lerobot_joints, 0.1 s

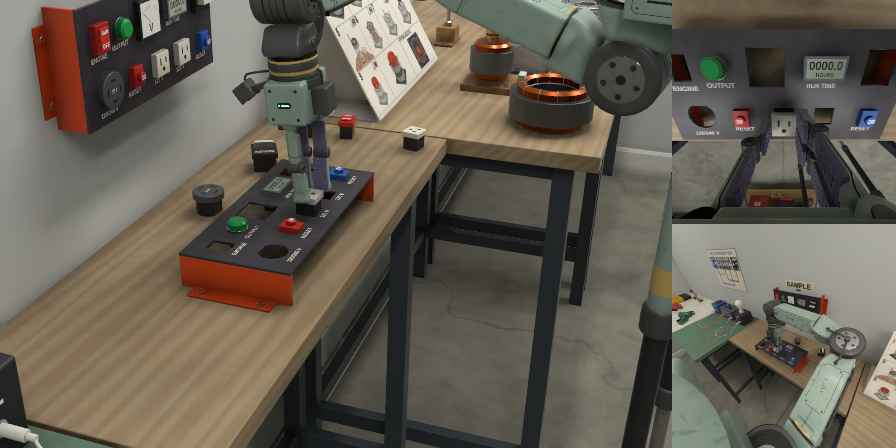R joints 0 111 -87 95 -63 91 86, 534 393 87, -10 -2 -99, 18 -98 0, 30. Torso joints 617. Camera -55 1325 578, 45 -77 -45, -86 -51 0
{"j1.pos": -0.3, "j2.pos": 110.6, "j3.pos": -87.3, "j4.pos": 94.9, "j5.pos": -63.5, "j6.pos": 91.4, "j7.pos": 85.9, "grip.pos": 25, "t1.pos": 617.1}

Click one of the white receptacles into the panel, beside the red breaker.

{"j1.pos": -0.3, "j2.pos": 110.3, "j3.pos": -87.7, "j4.pos": 95.2, "j5.pos": -63.9, "j6.pos": 91.0, "j7.pos": 86.0, "grip.pos": 15, "t1.pos": 617.1}
